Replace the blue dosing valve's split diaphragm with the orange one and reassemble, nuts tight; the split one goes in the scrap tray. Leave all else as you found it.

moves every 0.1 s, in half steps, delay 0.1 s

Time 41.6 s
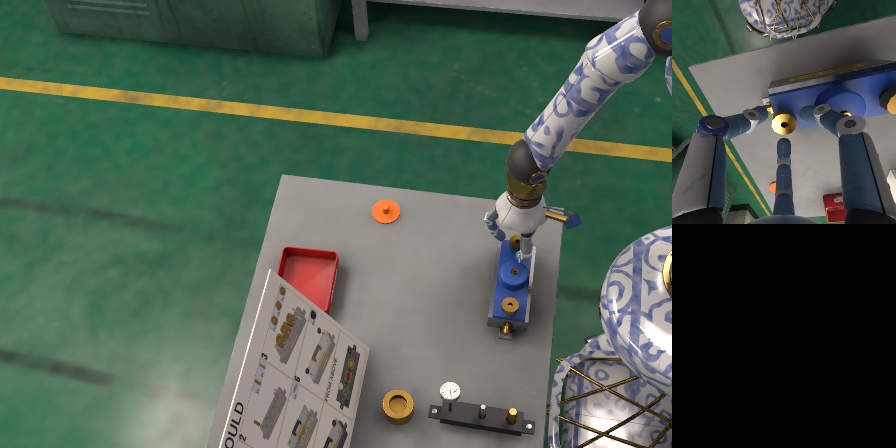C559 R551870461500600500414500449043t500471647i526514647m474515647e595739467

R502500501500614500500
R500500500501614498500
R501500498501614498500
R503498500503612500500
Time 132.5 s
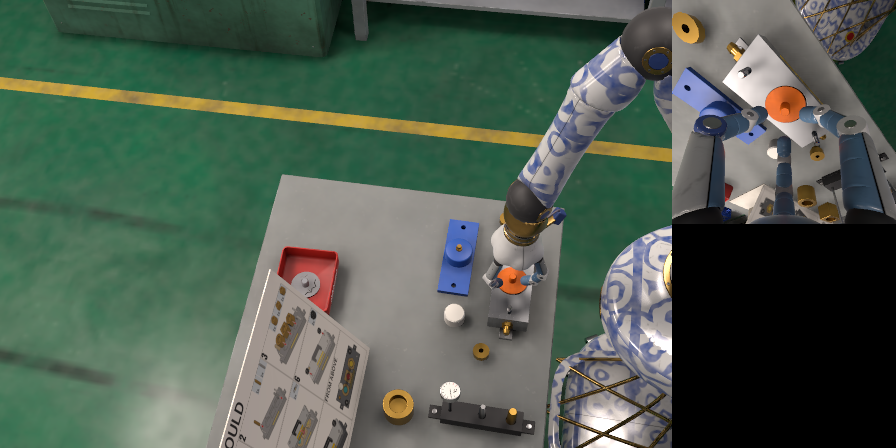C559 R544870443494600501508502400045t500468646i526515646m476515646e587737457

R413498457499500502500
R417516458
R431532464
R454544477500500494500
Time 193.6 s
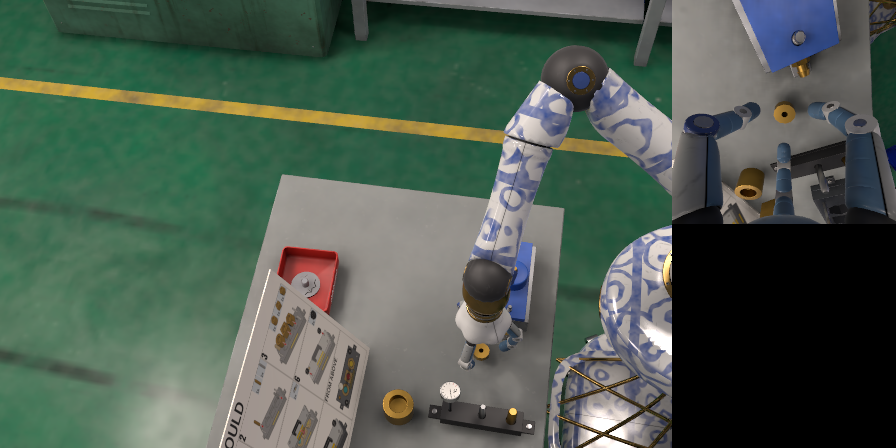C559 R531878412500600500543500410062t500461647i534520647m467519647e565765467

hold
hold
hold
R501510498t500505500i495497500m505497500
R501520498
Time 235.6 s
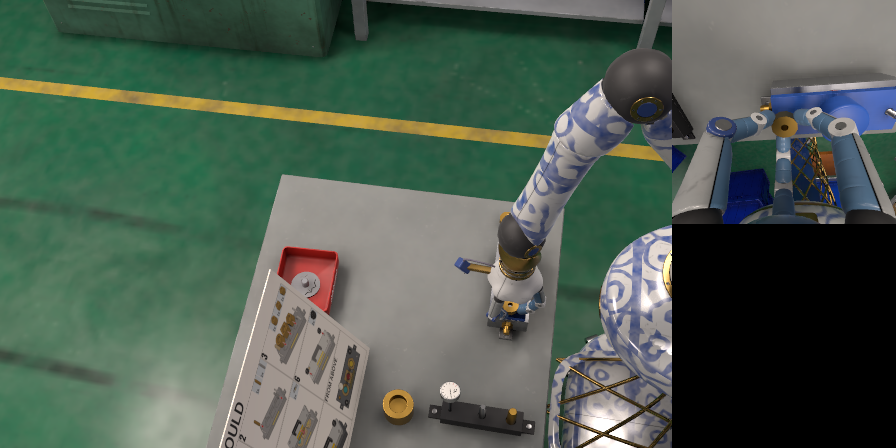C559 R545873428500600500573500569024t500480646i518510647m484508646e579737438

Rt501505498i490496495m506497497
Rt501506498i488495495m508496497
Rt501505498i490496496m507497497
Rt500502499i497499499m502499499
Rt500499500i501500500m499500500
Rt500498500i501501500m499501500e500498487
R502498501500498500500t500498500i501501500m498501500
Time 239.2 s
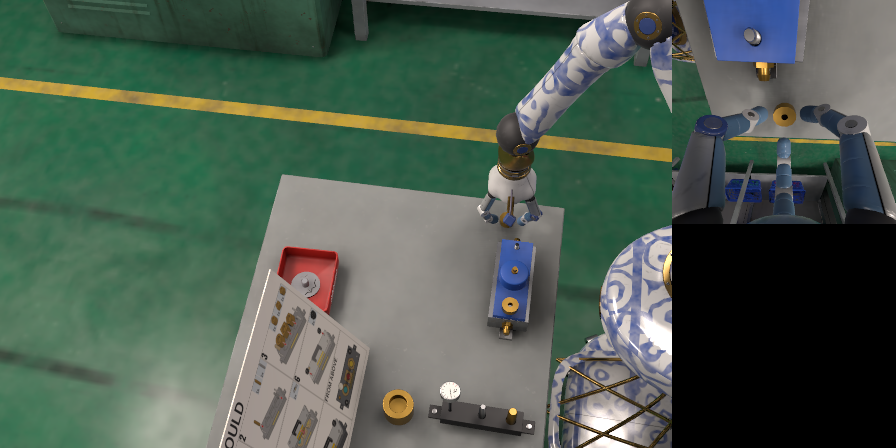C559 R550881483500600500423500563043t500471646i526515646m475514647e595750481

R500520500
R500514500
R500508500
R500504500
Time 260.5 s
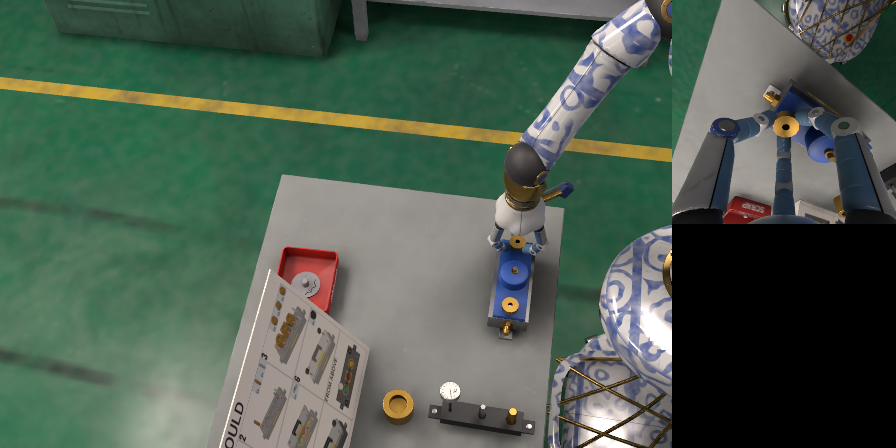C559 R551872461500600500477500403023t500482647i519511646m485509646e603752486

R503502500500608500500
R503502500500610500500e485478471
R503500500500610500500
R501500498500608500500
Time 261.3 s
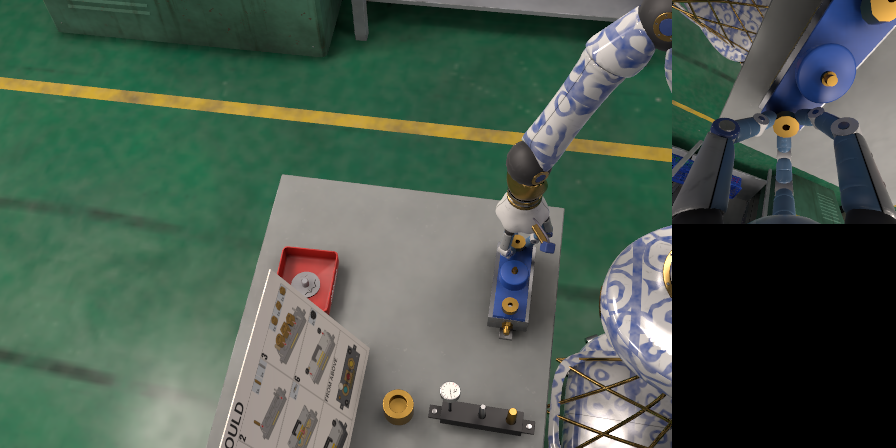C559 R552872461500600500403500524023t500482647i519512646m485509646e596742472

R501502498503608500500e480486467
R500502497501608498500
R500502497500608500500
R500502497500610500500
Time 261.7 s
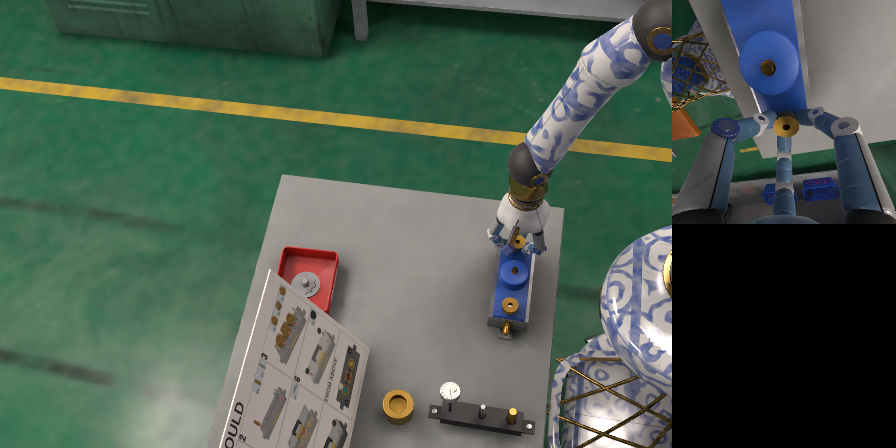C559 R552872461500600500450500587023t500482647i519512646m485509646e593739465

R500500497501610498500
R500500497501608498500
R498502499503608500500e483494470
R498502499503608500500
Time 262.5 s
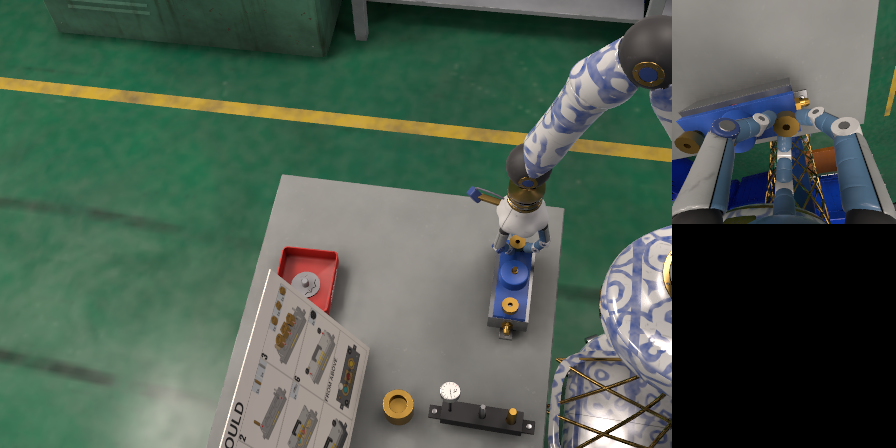C559 R551872460500600500588500548023t500482647i520512646m485509646e586736451

R500502500501580498500
R500500500500552500500i488495495m509495496e483502467
R500500500500522500500
hold
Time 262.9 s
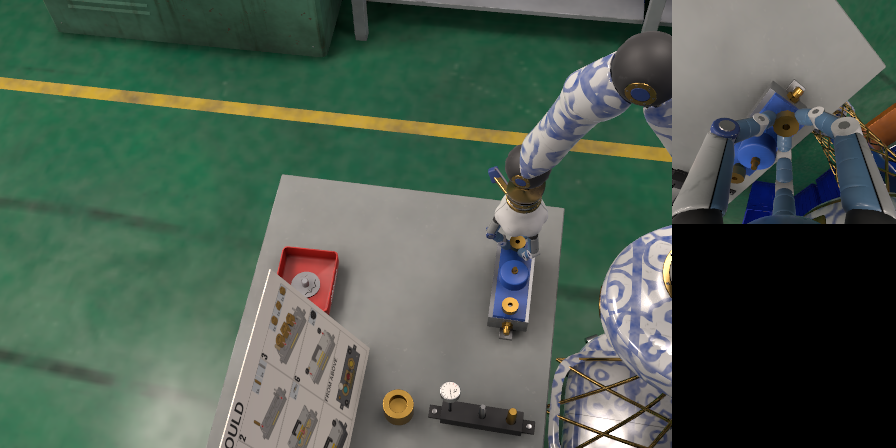C559 R551872460500600500600500491023t500482647i520511646m485509646e582736444

R503502500501500498500t500508496i489496495m508496496
Rt500506497i491497496m506497497
Rt500507497i490496496m507497497
Rt500504499i495498499m503498499
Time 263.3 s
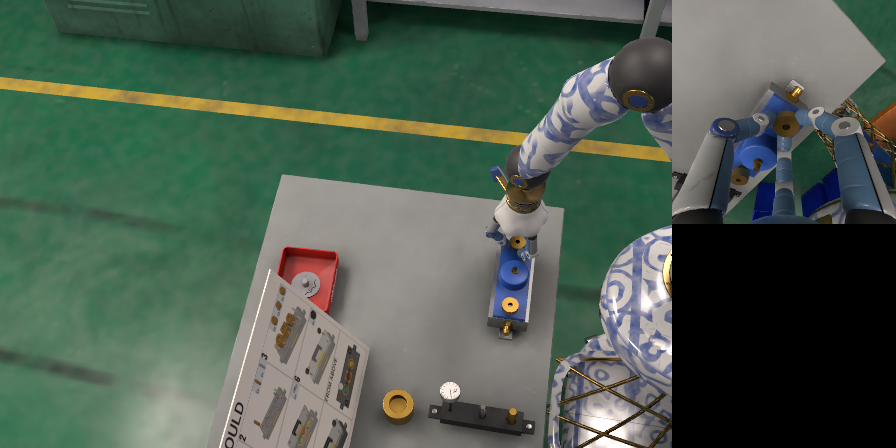C559 R551872460500600500599500489023t500482646i520512646m485509646e581736443

Rt500501500i499500500m500500501
R503500500500498500500t500499500i501500500m499501500
Rt500499500i501501500m499501500
R500498500500490500500t500498500i502501500m498501500e498500496
R500494500500474500500t500498500i502502500m498502500e504498498
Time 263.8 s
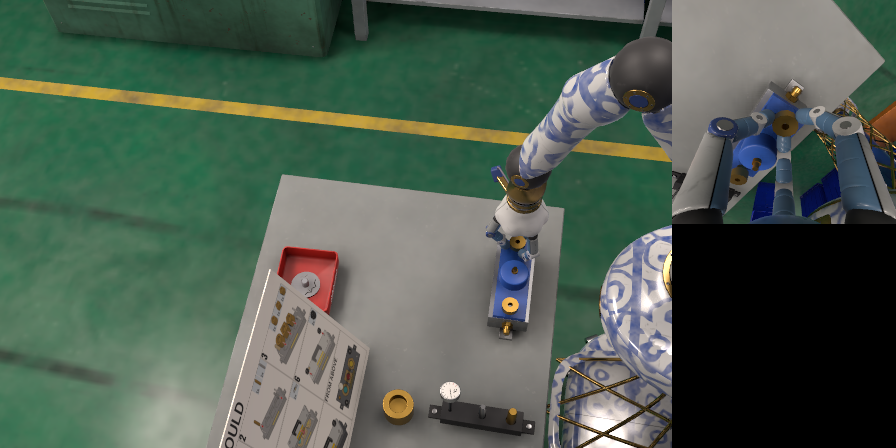C559 R551872460500600500600500490027t500479647i521512646m483510647e581736443

R500492500500452500500t500491499i507504500m492505500
R502494501498428499500i506503500
R503496500498406499500t500494500i503501500m493503500
R502498501497394500500i499499500
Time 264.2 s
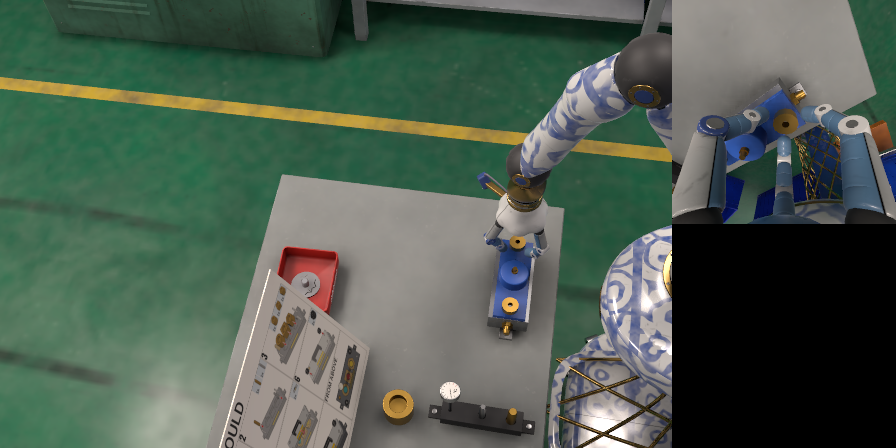C559 R551871460500600500595499531042t500471646i527516646m477514647e583735443

R502498501497390500500
R503500503497388500500
R502500501499388502500
R503500503499388502500e519502537
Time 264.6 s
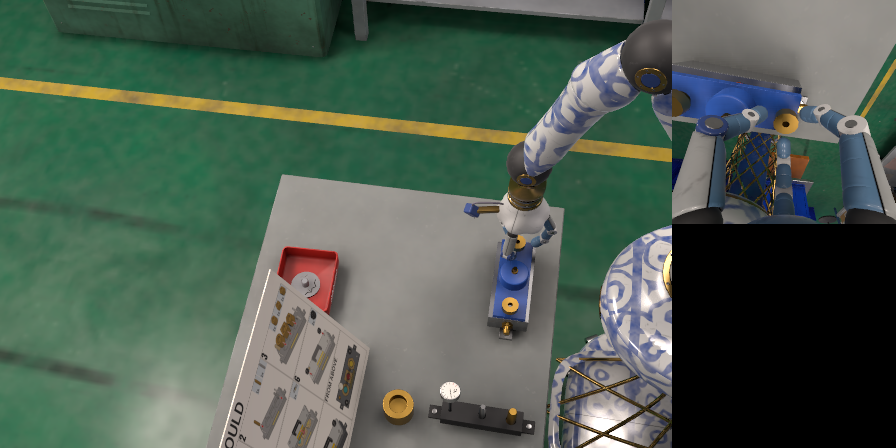C559 R552871460500600500542500591043t500470647i525514646m474514647e586735449

R500500503497388500500
R499500504497388500500
R499500504500388500500
R500500503500388500500
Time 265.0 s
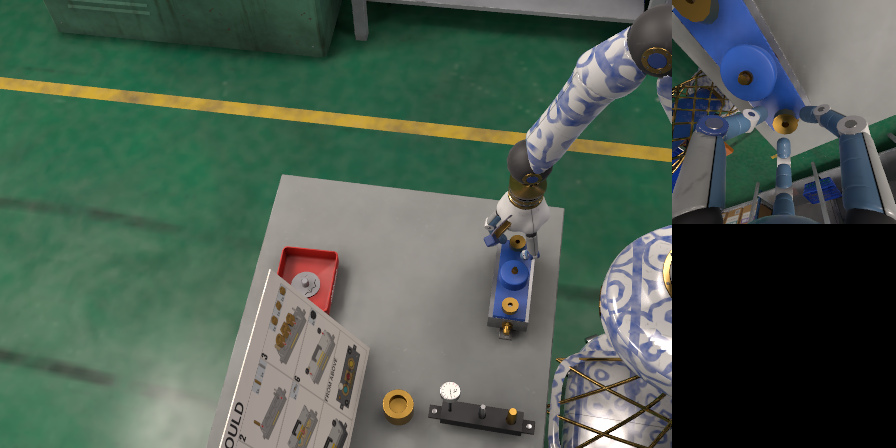C559 R552871461500600500462500593043t500470647i525514646m474514647e589736456

R499500502497388500500
R499500502497386500500e522512542
R497500500499386502500
R497500500500388500500
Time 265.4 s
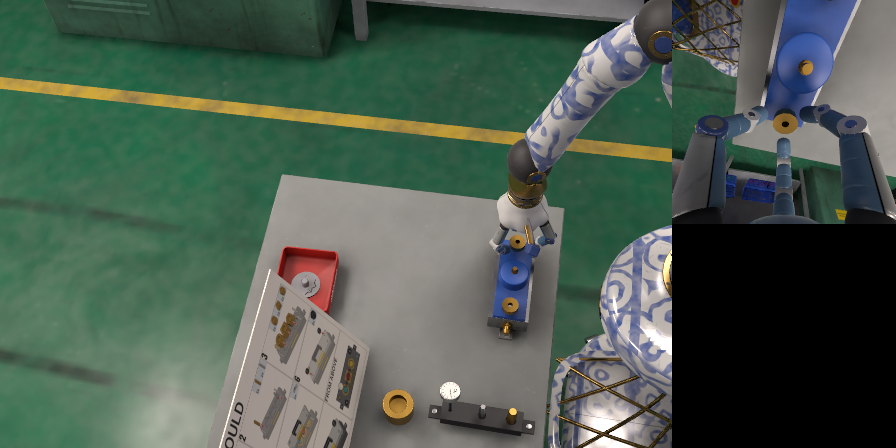C559 R551871461500600500406500534043t500470647i525514646m474514647e593738463

R497500500500390500500
R497500500498388499500e519520542
R498498499498386499500
R498500499499388502500
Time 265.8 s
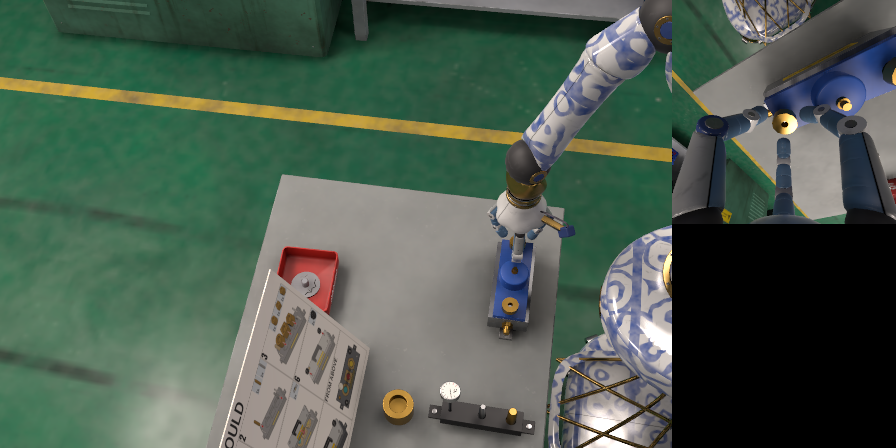C559 R551871461500600500411500454043t500470647i525514646m474514647e596741471

R500500497499388502500
R498500499500388500500e517526538
R498500499500388500500
R500500497498388499500
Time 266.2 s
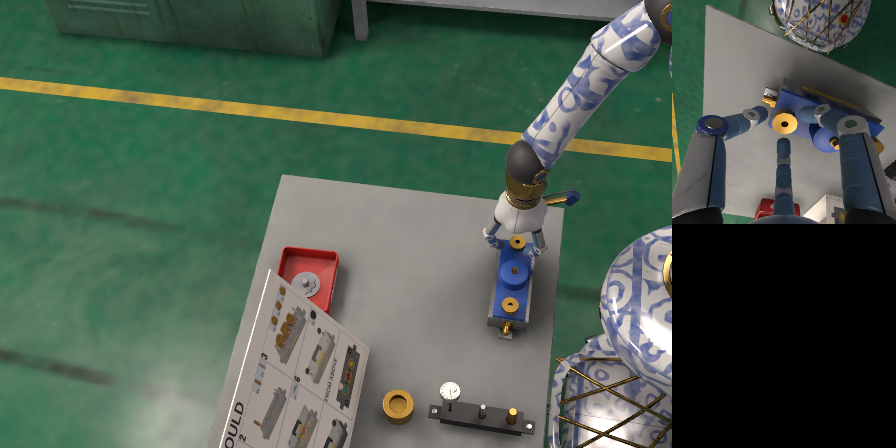C559 R551870461500600500463500407043t500470647i525514646m474514647e600745479

R501500496498388499500
R500500497499388502500e517528533
R501500498499386502500
R503500500500388500500
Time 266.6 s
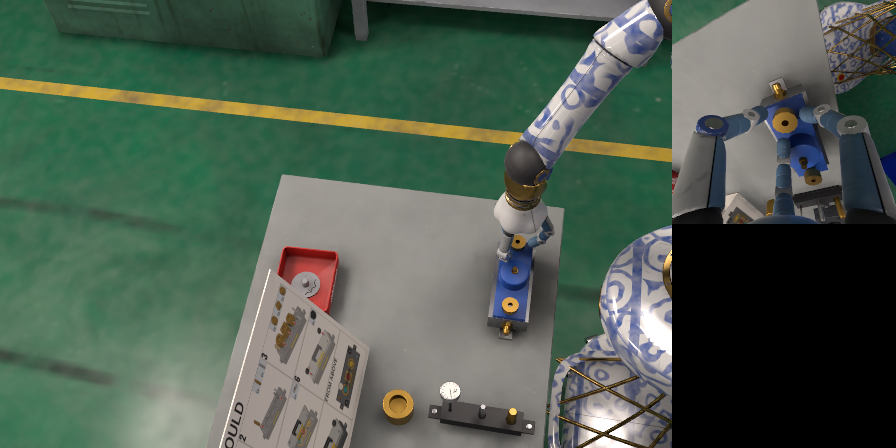C559 R551870460500600500553500415043t500470647i525514646m474514647e604751486

R503502497500388500500m500501500e513530527
R503504497500386500500m499503500
R503504500499390502500e515536531
R501502498500396500500e515538531
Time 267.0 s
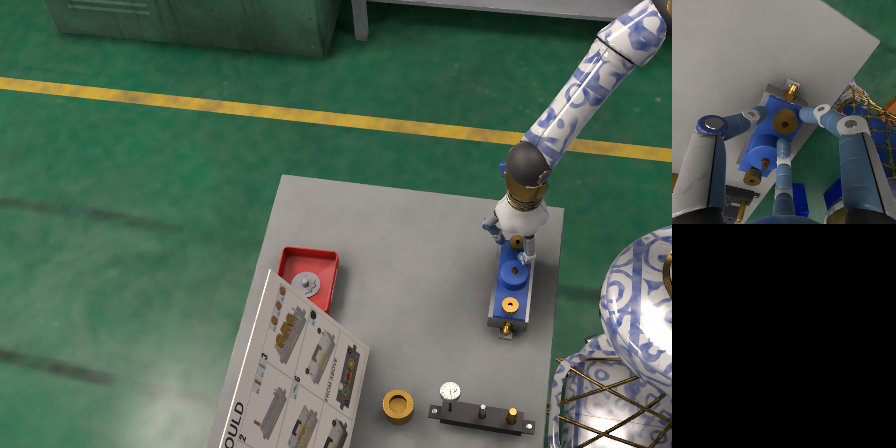C559 R551871460500600500598500481043t500470647i525514646m475515646e607757491

R503504500500414500500
R503506500500438500500m500499500
R502506501500462500500
hold
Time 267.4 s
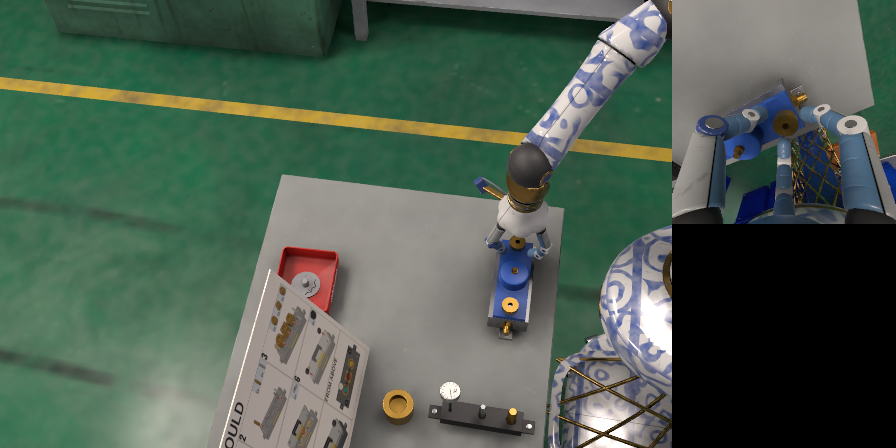C559 R552872460500600500593500536043t500470647i525514646m474515646e609763496

hold
hold
Rt500506500i496498500m504498500
hold
Rt500506500i496498500m504498500
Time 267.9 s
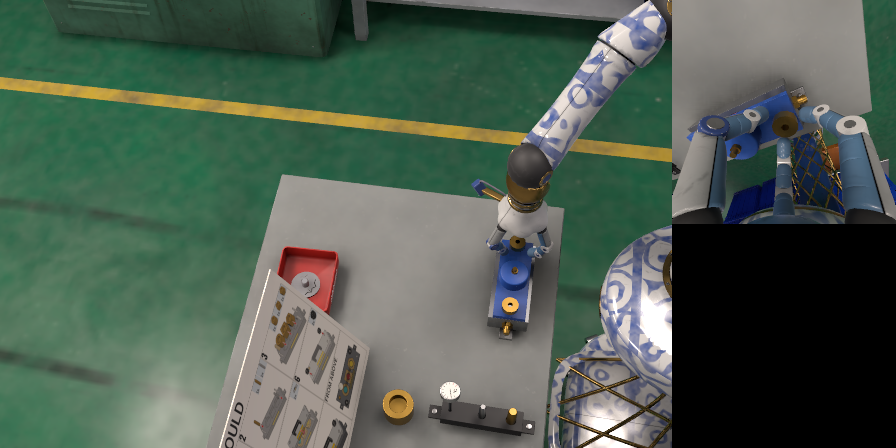C559 R552872460500600500592500540041t500472647i525514646m475514646e609764496

Rt500506500i496498500m504498500
Rt500506500i496498500m504498500
Rt500506500i496498500m504498500
Rt500500499i501500500m504498500
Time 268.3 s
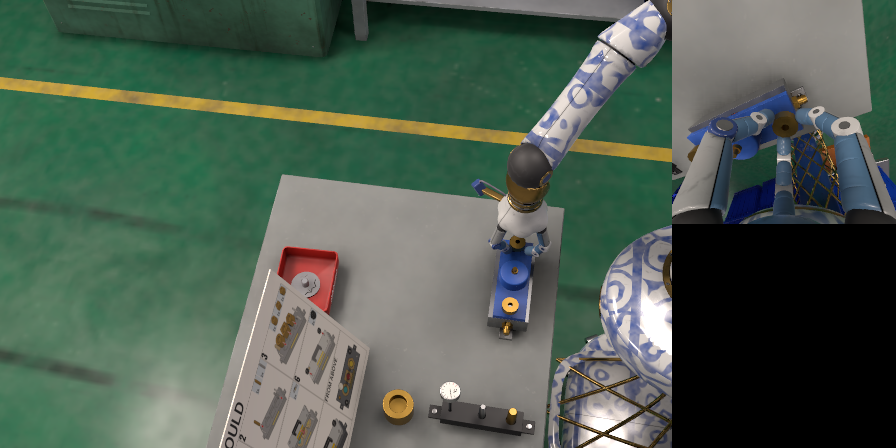C559 R552872460500600500592500539029t500479647i520512647m480511646e609764496

Rm504498500
Rm504498500
Rm504498500
Rt500502499i497499499m502499499
R500500500t500506498i493496497m505497497
R500500500500512500500t500505499i494497498
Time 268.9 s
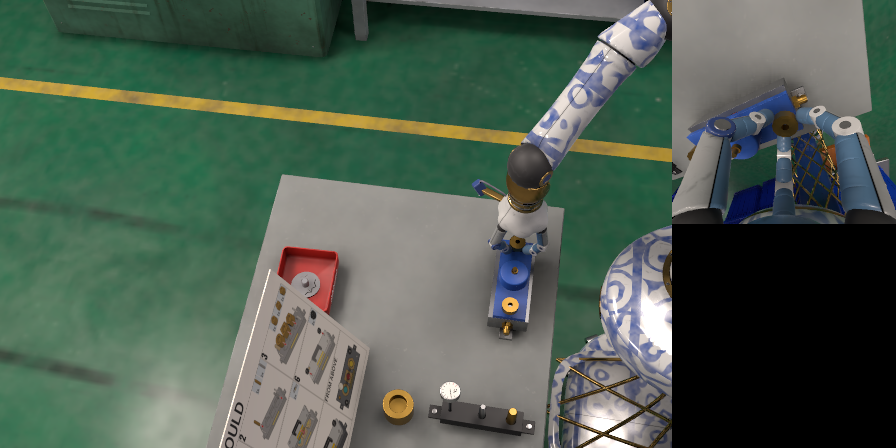C559 R552872460500600500592500539027t500478647i521512647m484509647e609764496

R500502500500532500500t500505498i494497498m505497497
R500502500500560500500t500506498i493496497m506496497e495492496
R498500499500586500500i492496497
R497500500500604500500t500507497i491496496m507495496
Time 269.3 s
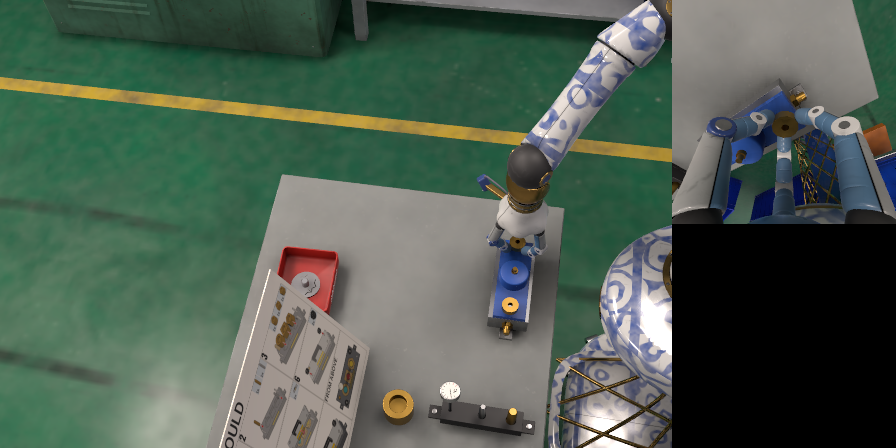C559 R552872460500600500598500517025t500479646i520511646m485509646e608763495

R497500500500608500500t500508497i490495496m508494496e489480482
R499500502500610500500t500509496i489495495m509494495
R499500502501610498500i489495496e487480481
R499500502501610498500t500507497i491496497m507494496
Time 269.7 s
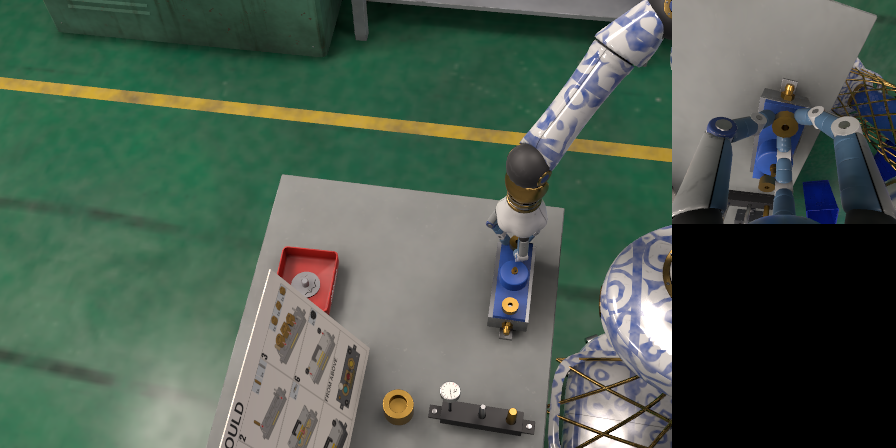C559 R551872460500600500583500444024t500480646i520511646m486509646e606758492

R499502502501608498500t500508497m508494496
R499500502501608498500t500508497i490494496m509494495e485476477
R500500503500610500500
R500500503502610501500
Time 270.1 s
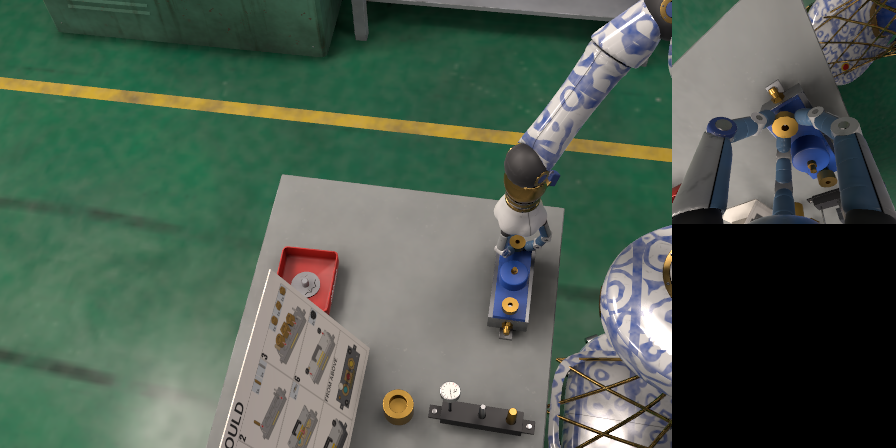C559 R551872461500600500517500402024t500480646i520511646m485508646e603753487

R502500501501608498500e485478471
R502500501501608498500
R502500501500610500500
R502500501500610500500e485478471
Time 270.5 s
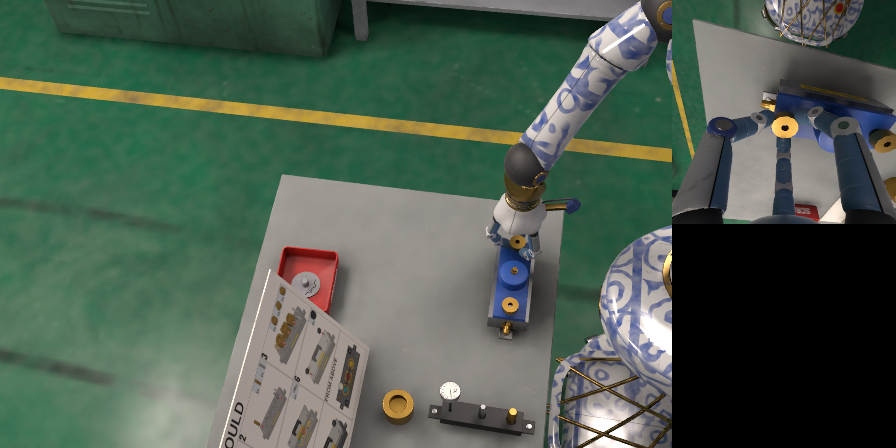C559 R551872461500600500442500419024t500480646i519511646m485508646e600748481

R502500501500608500500
R503500500501608498500
R503502500503608500500i491497496m508494496e483482464
R503502500503608500500i490495495m509493495
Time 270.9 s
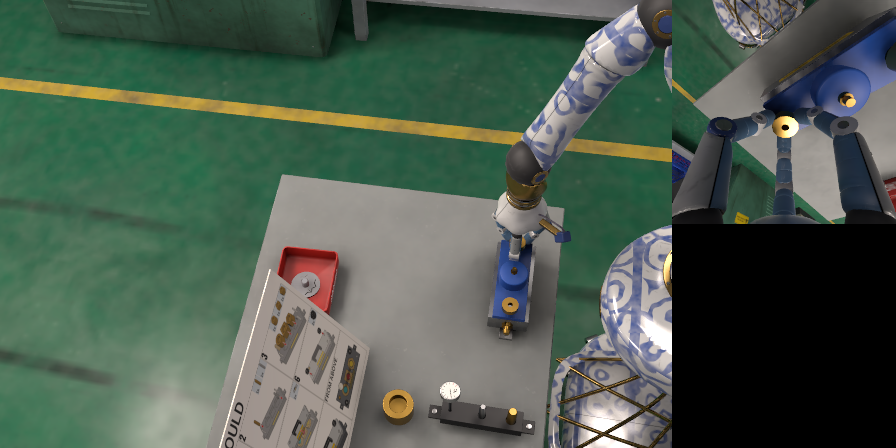C559 R551872461500600499401500485024t500480646i520510646m485509646e596743474

R503500500501610498500i490495496
R503500500501610498500
R503500497502608501500
R503500497502608501500e485490469
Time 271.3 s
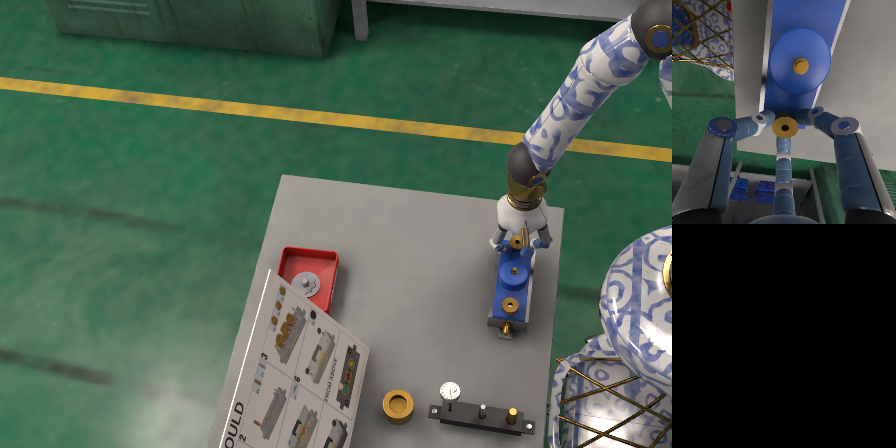C559 R552873461500600500421500561024t500480646i520511646m485508646e593740466

R503500497501608498500
R501500498501610498500
R500500497501608498500
R500500497500608500500
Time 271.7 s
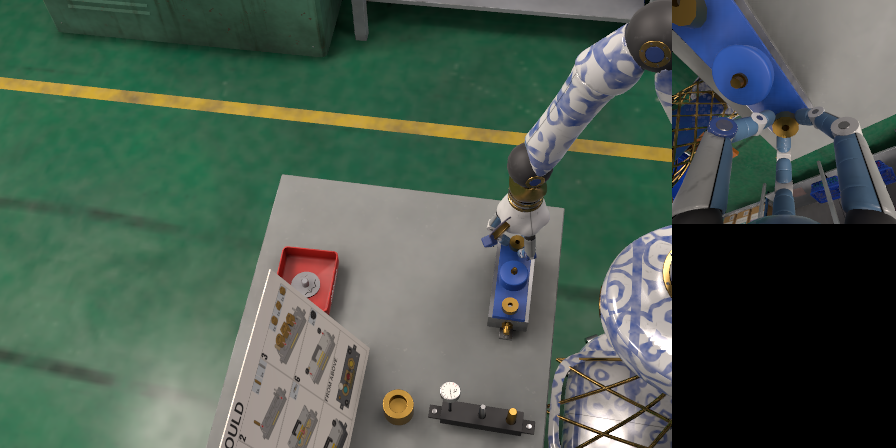C559 R552873461500600500488500599024t500480646i520511646m485508646e589738459

R500500497502608501500
R500500497503608500500e486496470
R500500497501608498500
R498500499501608498500
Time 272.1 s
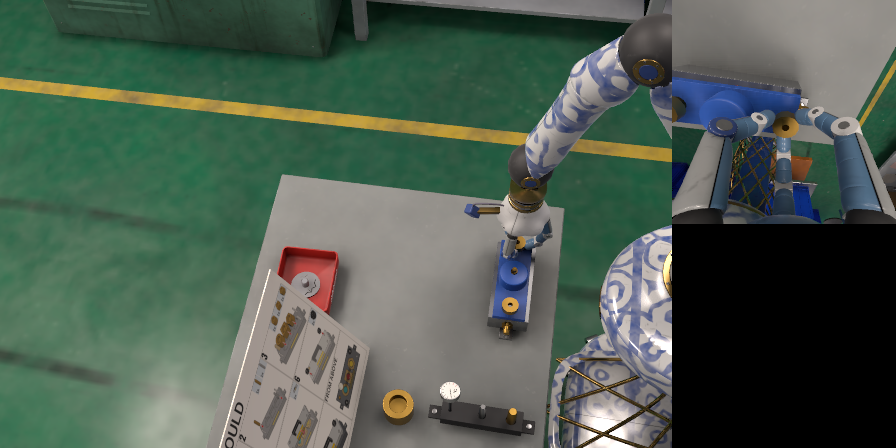C559 R551873460499600500554500584024t500480646i520511646m485508646e586736453

R498500499501608498500
R498500499501598498500
R498500499500580500500e483500467
R500500500502552501500
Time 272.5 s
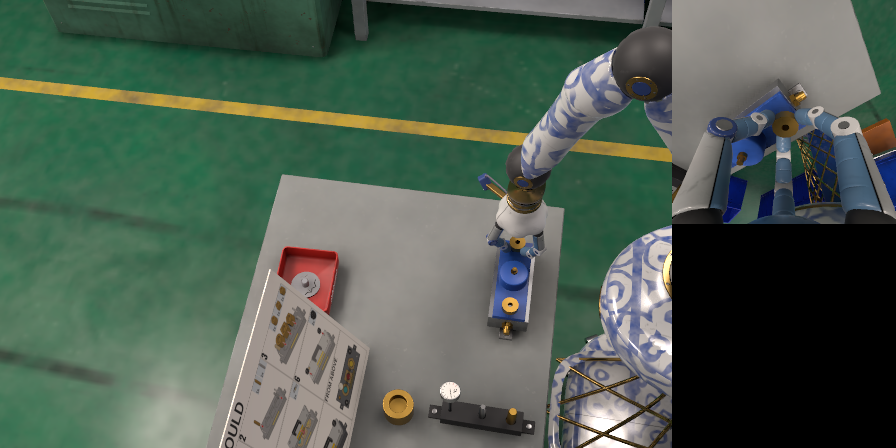C559 R551873460500600500599500513024t500480646i520511646m485508646e583736447

R500500500501522498500
Ri490494496m509495496
R501500498500500500500t500506498i494496498m506497498
hold
